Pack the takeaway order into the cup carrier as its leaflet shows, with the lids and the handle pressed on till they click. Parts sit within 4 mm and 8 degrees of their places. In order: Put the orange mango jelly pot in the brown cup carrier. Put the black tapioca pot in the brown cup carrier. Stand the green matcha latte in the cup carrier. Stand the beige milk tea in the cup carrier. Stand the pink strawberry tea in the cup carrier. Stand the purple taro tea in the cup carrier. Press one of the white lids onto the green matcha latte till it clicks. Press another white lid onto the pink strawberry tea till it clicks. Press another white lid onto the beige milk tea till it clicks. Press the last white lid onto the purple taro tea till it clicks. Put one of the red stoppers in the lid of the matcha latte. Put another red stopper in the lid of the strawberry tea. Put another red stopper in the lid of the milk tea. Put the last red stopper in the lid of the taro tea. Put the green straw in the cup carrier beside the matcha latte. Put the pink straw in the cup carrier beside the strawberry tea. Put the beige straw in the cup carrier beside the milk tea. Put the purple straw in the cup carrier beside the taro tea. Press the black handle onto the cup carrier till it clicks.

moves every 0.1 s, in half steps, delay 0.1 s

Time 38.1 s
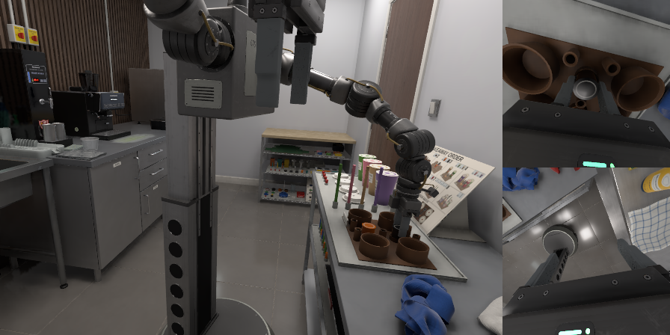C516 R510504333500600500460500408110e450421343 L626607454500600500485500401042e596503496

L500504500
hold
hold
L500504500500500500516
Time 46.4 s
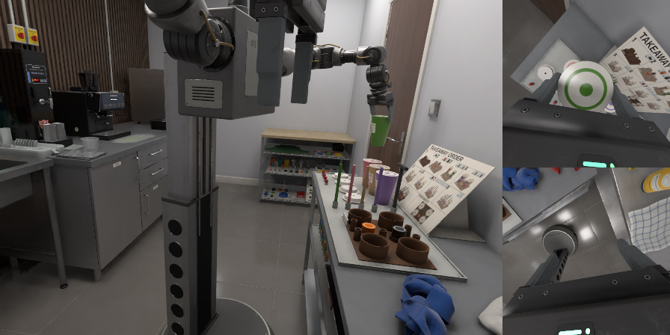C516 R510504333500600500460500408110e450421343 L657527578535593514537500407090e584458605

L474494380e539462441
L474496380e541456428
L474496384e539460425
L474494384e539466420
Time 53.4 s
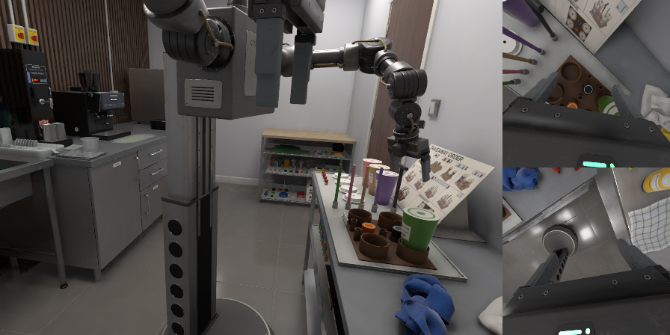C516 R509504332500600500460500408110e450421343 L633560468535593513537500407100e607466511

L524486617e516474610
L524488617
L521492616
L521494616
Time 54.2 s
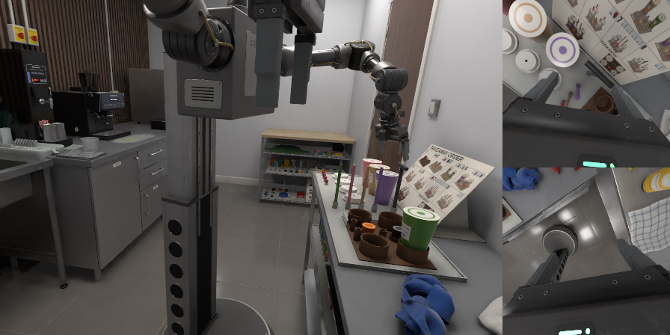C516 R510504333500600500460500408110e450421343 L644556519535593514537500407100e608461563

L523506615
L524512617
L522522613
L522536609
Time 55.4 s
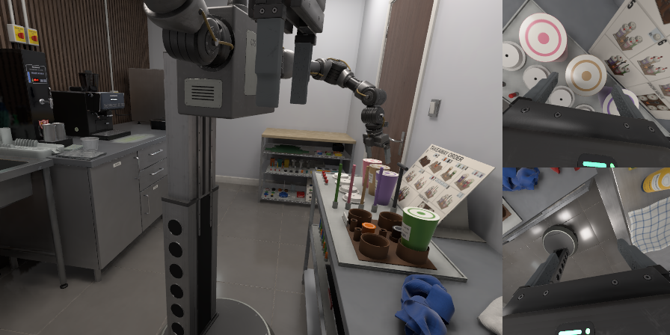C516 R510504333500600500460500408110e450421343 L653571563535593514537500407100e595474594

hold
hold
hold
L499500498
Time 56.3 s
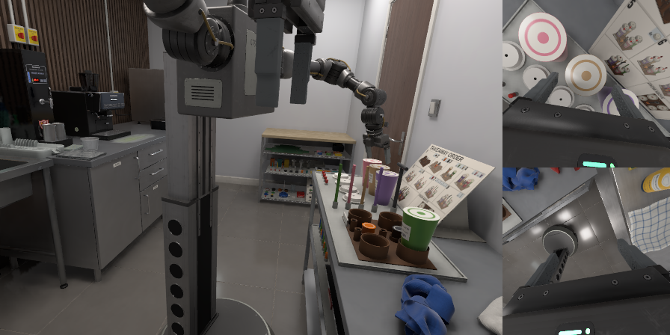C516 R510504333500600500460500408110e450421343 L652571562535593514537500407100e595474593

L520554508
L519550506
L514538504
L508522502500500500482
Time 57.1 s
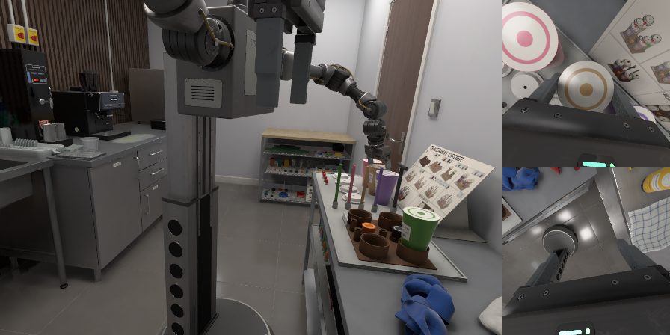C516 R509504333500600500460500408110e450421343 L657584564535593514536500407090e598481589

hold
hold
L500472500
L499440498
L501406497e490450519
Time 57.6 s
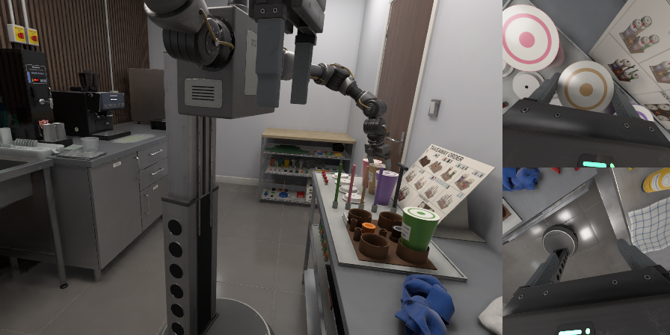C516 R510504333500600500460500408110e450421343 L657581564535593514536500407090e598481589

L498388496e486442521
L496378493e487442518
L496378488e489446513
L496382484e490450507
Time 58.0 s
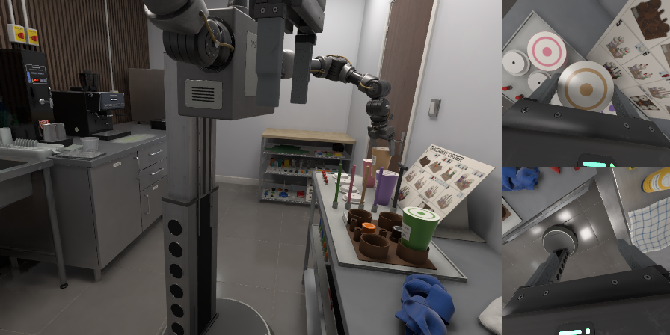C516 R510504333500600500460500408110e450421343 L657557563535593514536500407090e595468594

L495386478e492448502
L492392464e501446486
L484398445e508434468
L478412425e513426452
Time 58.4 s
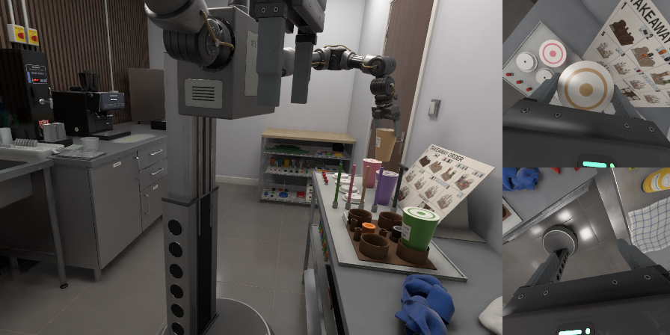C516 R510504333500600500460500408110e450421343 L656538558535593514536500407090e594460593

L475426411e516430441
L471448400e519434426
L468466394e521440416
L469480392e523454411
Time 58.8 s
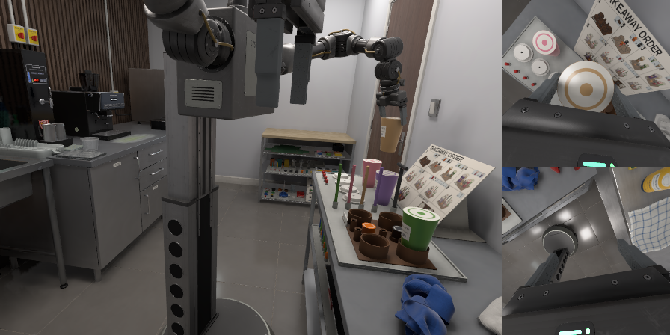C516 R510504333500600500460500408110e450421343 L650525540535593514536500407090e597446582

L468490390e523468408
L468496390e517464400
L467496391e512466396
L467498391e511478397
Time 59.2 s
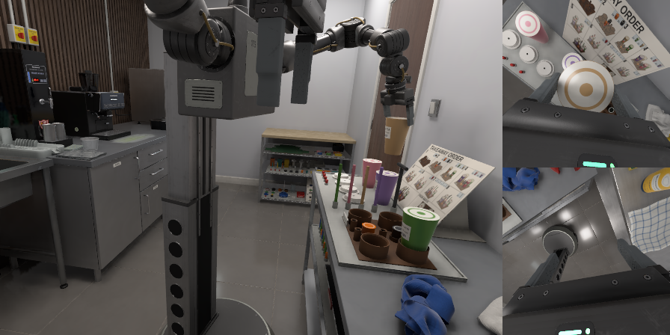C516 R510504333500600500460500408110e450421343 L644524517535593514536500407090e602438563

L467502391e511492397
L468514393e507502394
L470526398e499498392
L473548408e499512396
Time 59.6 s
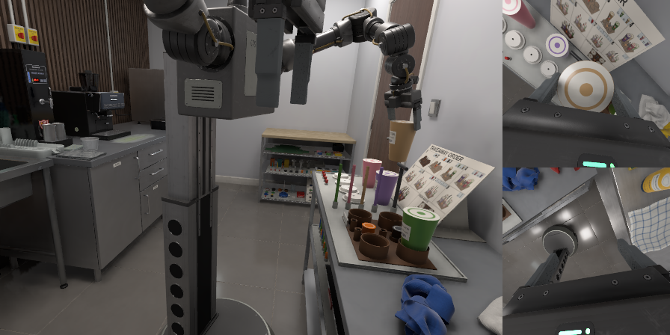C516 R510504333500600500460500408110e450421343 L638527495535593514536500407090e604436541

L475566420e505534407
L481588442e515568431
L488598465e517580452
L493606483e517582468
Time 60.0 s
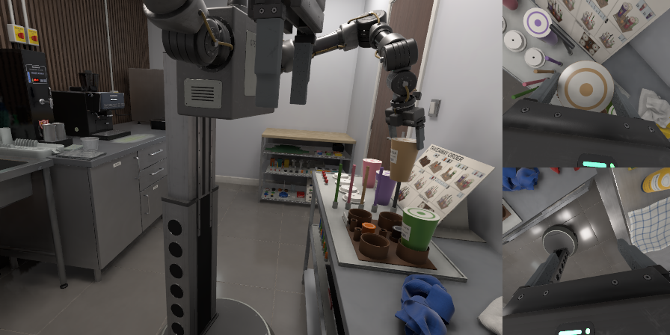C516 R509504332500600500460500408110e450421343 L633542480535593514536501407090e605443522

L497602490e513576473
L498588496e508566477
L497572499e508564489
L496548502e507552501
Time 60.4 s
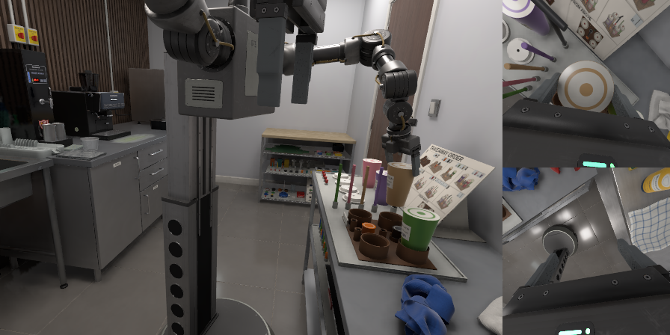C516 R510504333500600500460500408110e450421343 L633562478535593514536500407090e608459516

L497530504e506538508
L499512503
hold
hold
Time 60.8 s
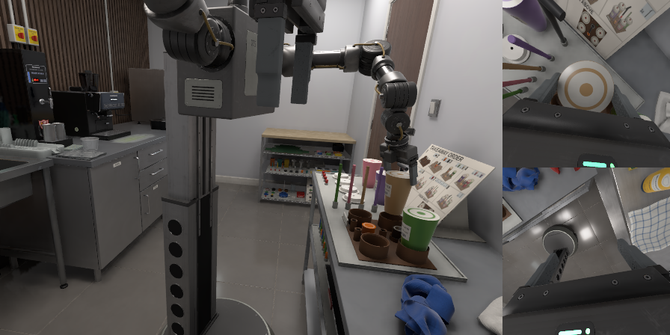C516 R510504333500600500460500408110e450421343 L633569478535593514536500407090e609467516

hold
hold
hold
hold
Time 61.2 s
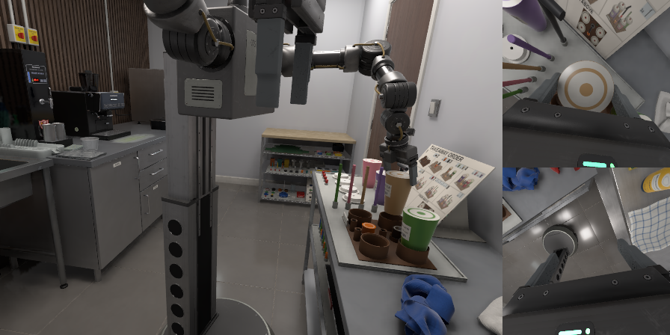C516 R510504333500600500460500408110e450421343 L633569478535593514536500407090e609467516

L498494501
L498494501
hold
hold
L498510501
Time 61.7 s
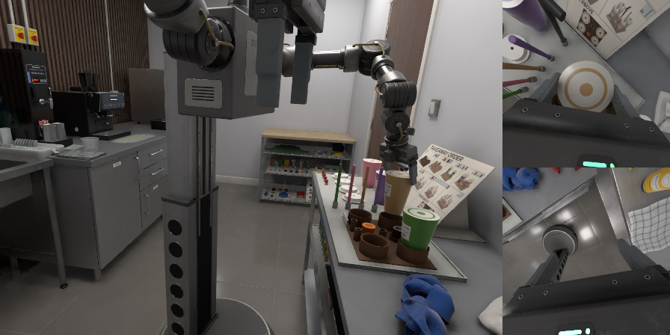C516 R510504333500600500460500408110e450421343 L633568478535593514536500407090e609467516

L498522501
L498534501
L498538501
L498540501
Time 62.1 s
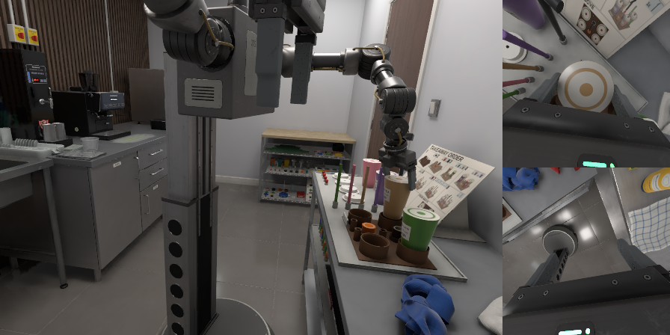C516 R510504333500600500460500408110e450421343 L633575478535593514536500407090e609472515

L498538501
L498528501e501534506
L498520501e500532504
L498512501e500522504
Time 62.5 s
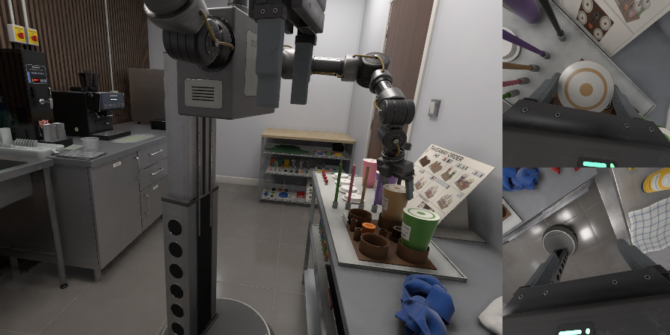C516 R510504333500600500460500408110e450421343 L633582478535593514536500407090e609478515

L498506501e499508498
L498500501499500498500
hold
hold
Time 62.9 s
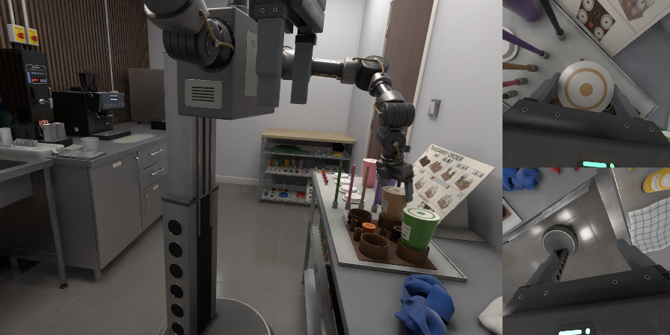C516 R510504333500600500460500408110e450421343 L633583478535593514536500407090e609480516

hold
L500502500500500500514
L500502500500500500510
hold
hold
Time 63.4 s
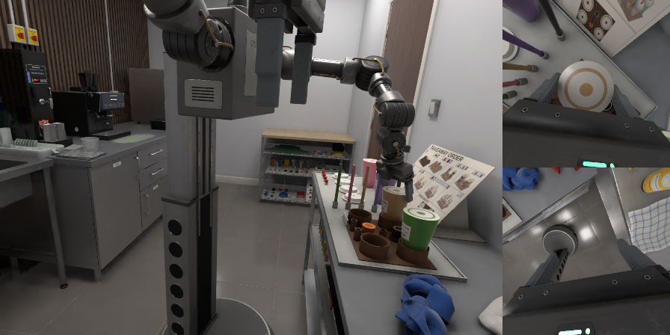C516 R510504333500600500460500408110e450421343 L633583478535593514536500407091e609480515

L500494500
L501470502
L500442504
L502416517500504500500
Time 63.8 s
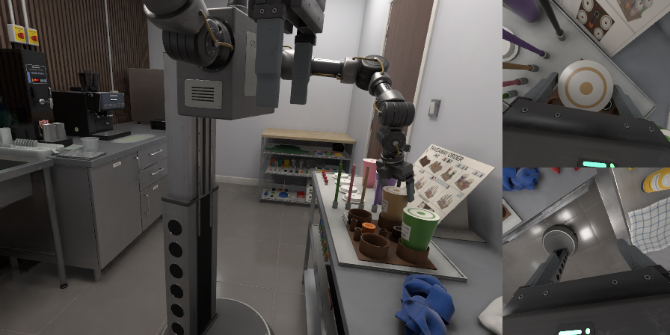C516 R510504333500600500460500408110e450421343 L633580478535593514536500407100e609477517

L506402533500508500500
L513410559500512500500
L517432579500516500500
L521458591501524502500e503460612
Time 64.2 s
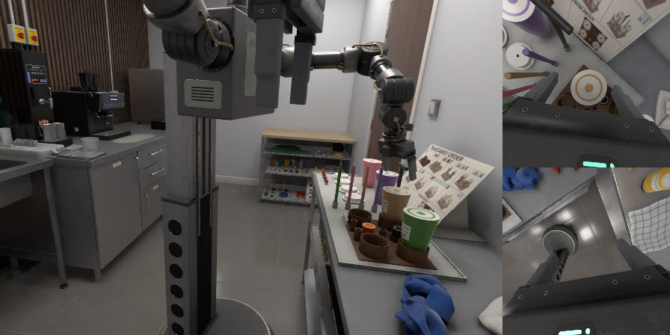C516 R509504332500600500460500408110e450421343 L634563484536592512531500405100e611466526

L522476592501532502500e496470620
L522490597500536500500e488482631
L522494604500536500500e480510649
L523498610500534500500e468524653
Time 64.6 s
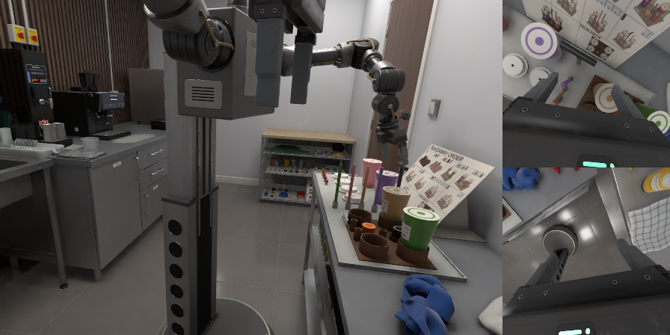C516 R510504333500600500460500408110e450421343 L638557503538593504511500401100e610459551

L524502612500532500500
L524506612500532500500
L524506609500532500500
L524508608500532500500e438534613
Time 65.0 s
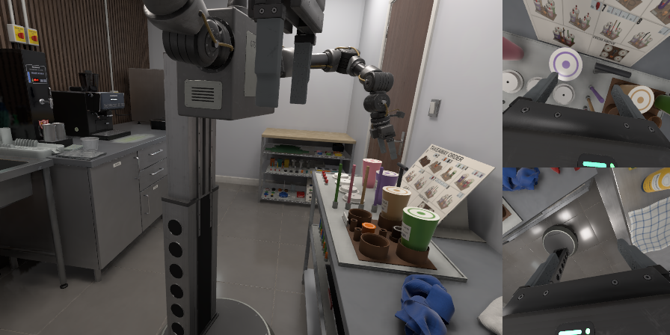C516 R510504333500600500460500408110e450421343 L643557526537593495487500401100e602464581

L522512609500534500500
L522514609500534500500
L522516609499534498500
L522518609499534498500
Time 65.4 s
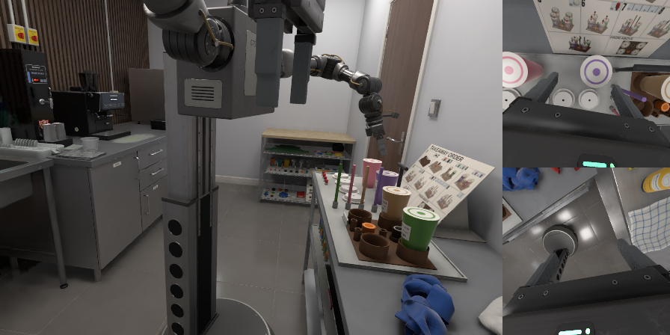C516 R509504333500600500460500408110e450421343 L648560548535593487464500407100e589470601

L522520609500534500500
L521520607500532500500
L523520606502532499500
L519518599502534499500
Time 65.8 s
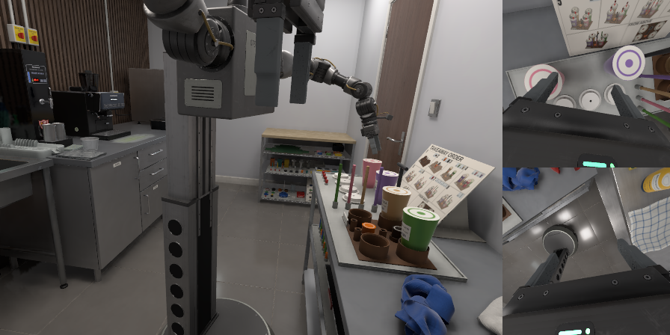C516 R509504333500600500460500408110e450421343 L652564570531593478443499418100e580473610

L518518588500534500500
L515518574500526500500
L511518560502516499500
L508518536
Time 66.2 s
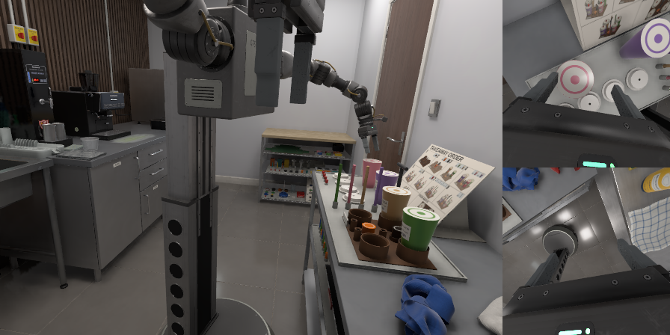C516 R509504333500600500460500408110e450421343 L656568589525593472427499432100e581475610

L503520519e502520495
L500514504e502514499
hold
hold
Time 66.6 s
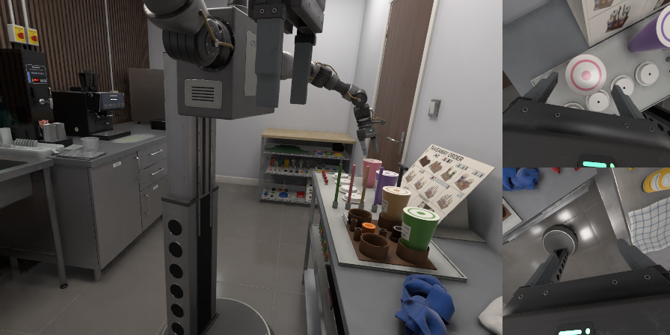C516 R510504333500600500460500408110e450421343 L657571594525593472425500434100e582478609

hold
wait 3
L502500499
hold
hold
